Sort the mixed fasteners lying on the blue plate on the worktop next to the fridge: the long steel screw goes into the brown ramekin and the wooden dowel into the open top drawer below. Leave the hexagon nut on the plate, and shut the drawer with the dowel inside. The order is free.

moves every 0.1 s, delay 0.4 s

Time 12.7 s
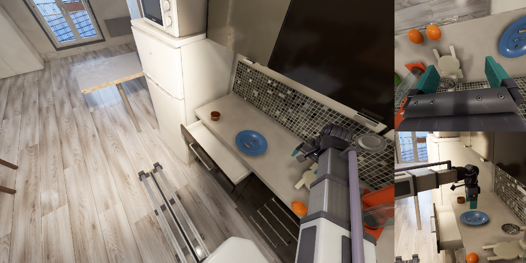C550 R620652333500600500443500582094e607603311

hold
B500504500
B500514500
B500528500
B500541500
B500551500
B500557499
B500560499
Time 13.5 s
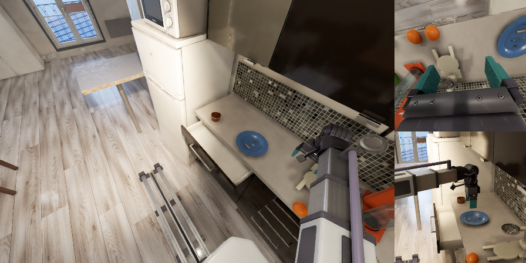C550 R620652333500600500443500582094e606603312

B500559500
B500556500
B500549500
B500539500
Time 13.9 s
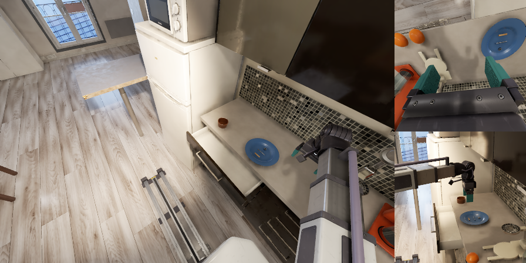C550 R620652333500600500443500582094e609603309

B500526500
B500512499
hold
hold
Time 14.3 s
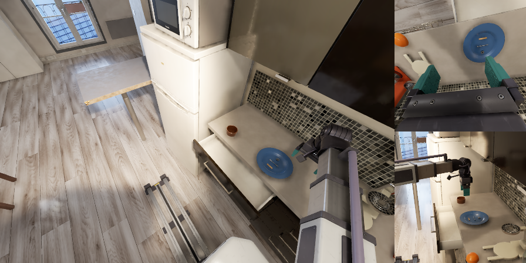C550 R620652333500600500443500582094e608603309

hold
hold
hold
hold
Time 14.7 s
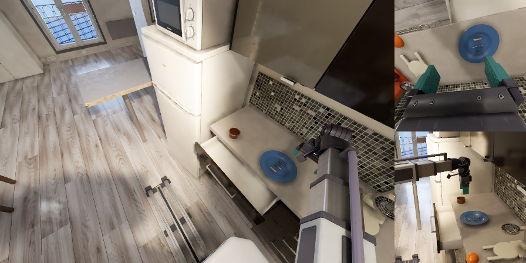C550 R620652333500600500443500582094e606603312

R500500503500504502460
R500500506501508504460
R501500509501513506460
R501499511501516507500
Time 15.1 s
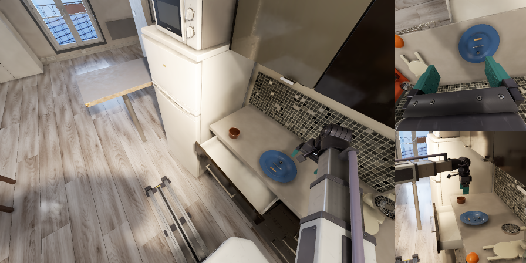C550 R620652333500600500443500582094e607603311

R502499513501518508500
R502498513502518509460
R501498513502518509460
R501497513502518509466
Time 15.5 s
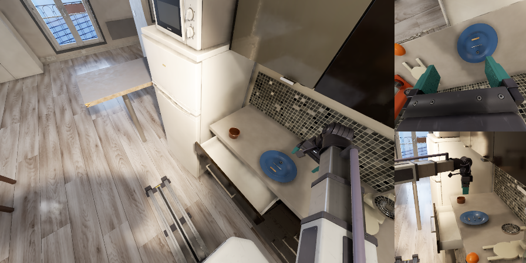C550 R620651335494600501454496589092e609603313

R501497513502518508500
R501497513502518508500
R501496513502518509500
R502496513502518509500
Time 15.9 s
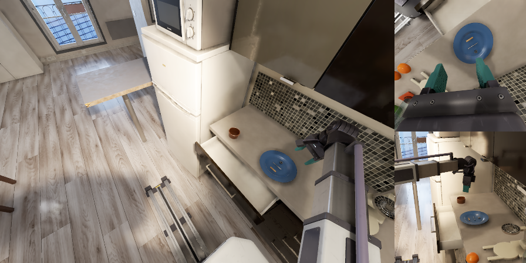C550 R620651341483598506480490597056e614603316

R502496513502518509500
R502495513502518508500
R502495513501517508500
R502494513502517508500
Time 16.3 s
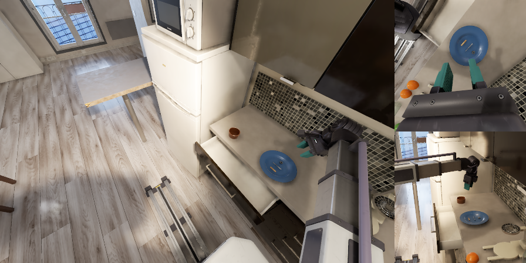C550 R621649346473595515507487599036e619603318

R502495514502518509500
R502494513502518509500
R502494513502518508500
R502494513502518508500
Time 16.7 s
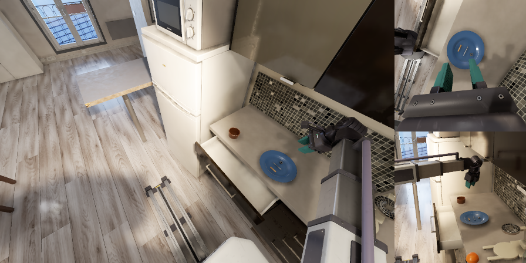C550 R622647352467592524534488593036e623603320

R503494514502518508500
R503494514502518509500
R502495512501516508500
R502495510501513506500
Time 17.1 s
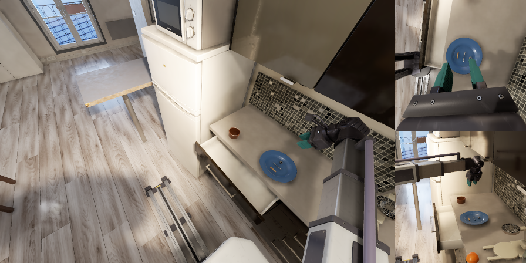C550 R623645357464587535558491581036e625603320

R502496508501510504500
R501497505501507503500
R500499502501504502500
R500499501
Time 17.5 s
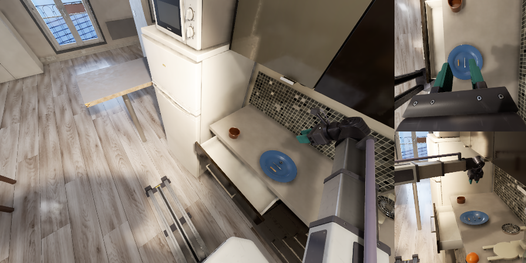C550 R624643363464582545576498565036e626603320

hold
hold
R500501500
R500504500e500504500
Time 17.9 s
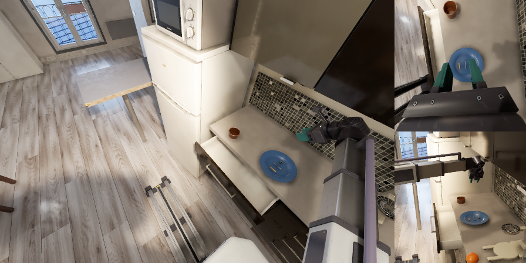C550 R624642364465580549582500558036e626603320

R500508500e500508500
R500514500e500514500
R500518500e500518500
R500522500e500521500
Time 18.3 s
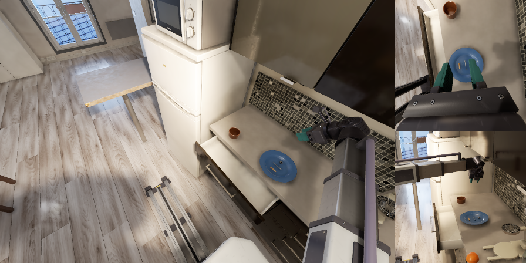C550 R624642364465580549582500558036e626603320

R500526500e500523501
R500530500e499524502
R500529500e499523502
R500528500e500523501
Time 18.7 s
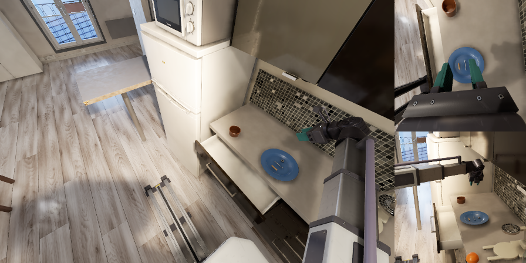C550 R624642364465580549582500558036e626602320

R500528500e500523501
R500528500e500523501
R500527500e500523500
R500527500e500523500
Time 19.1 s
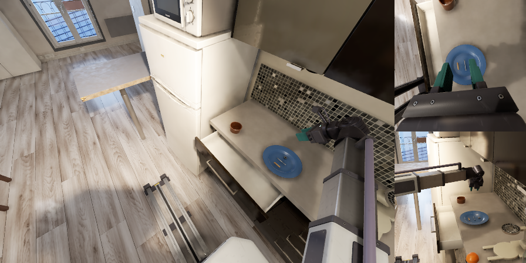C550 R624642364466581548582500558036e626602321

R500527500e500523500
R500527500e500523500
R500527500e500523500
R501527500e500523500
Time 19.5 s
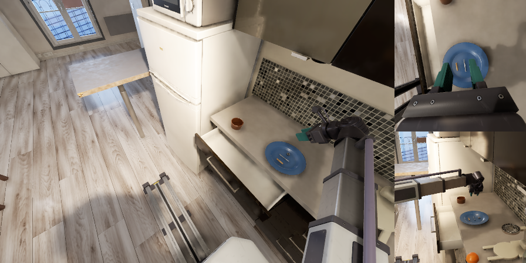C550 R624642364466581548582500558036e626602321

R501529500e500523501
R500529500e500523501
R499527500e499523500
R500528500e500523500
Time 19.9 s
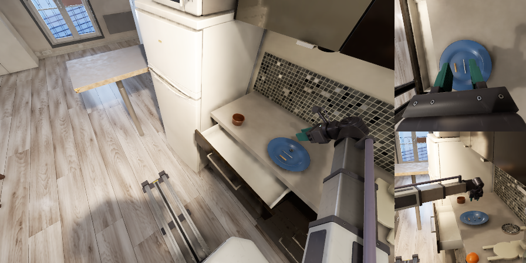C550 R624642365466581548582500558036e626602321

R500528500e500523500
R500528500e500523500
R500527500e500523500
R500528500e500523500
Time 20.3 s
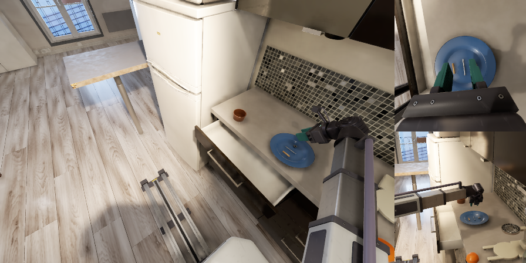C550 R624642365466581548582500558036e626602321

R500528500e500523500
R500527500e500523500
R500524500e501523499
R500520500e501522498
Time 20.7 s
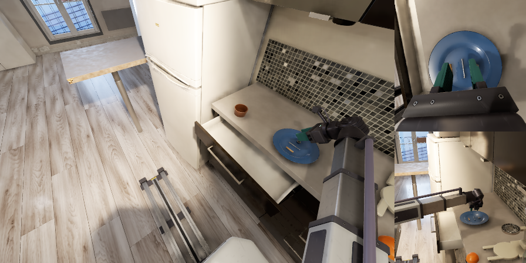C550 R624642365466581548582500558036e626602321

R500514500e501515499
R500507500e501508499
R500502500
hold
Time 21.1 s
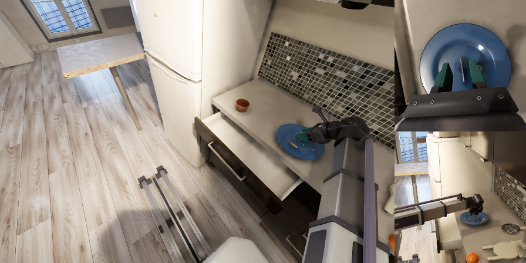C550 R624642365465580549582500558036e626602321

hold
R500504500497500498487
R500507500494500496500
R500509500493500495500
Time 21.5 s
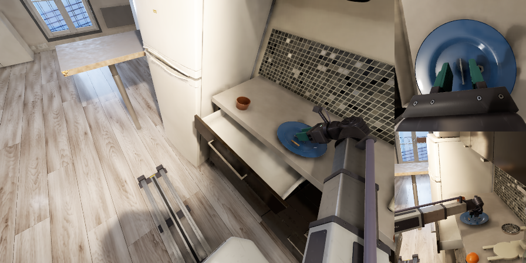C550 R624642365465580549582500558036e626603320

R500509500492500494500
R500508500493500495500
R500505500494500496500
R500503500
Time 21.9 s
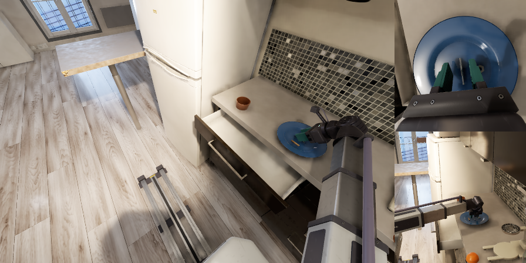C550 R624643365467583546582500558036e625603322

R500501500
hold
R500500500500500500477
hold
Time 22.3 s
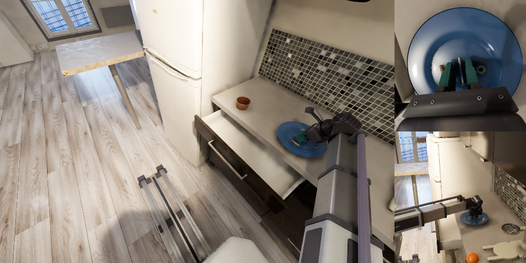C550 R624646365473589538582500558023e623603325

hold
hold
hold
hold
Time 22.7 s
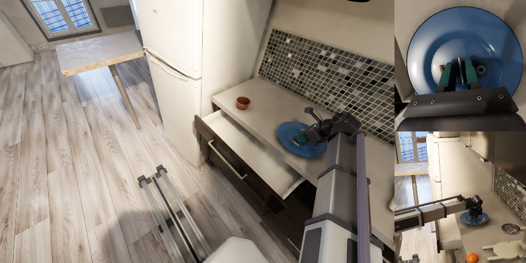C550 R624646365474589537582500558023e623603326

hold
hold
hold
hold
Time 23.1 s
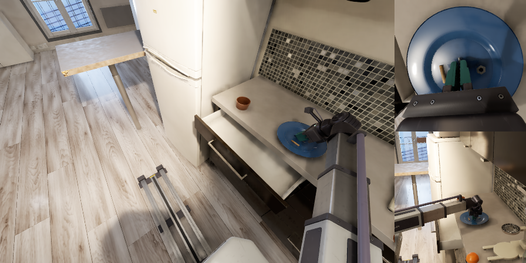C550 R624646365474589537582500558005e623603326

R500498500
R500491500e500491500
R500482500e500483499
R500475500e500477499
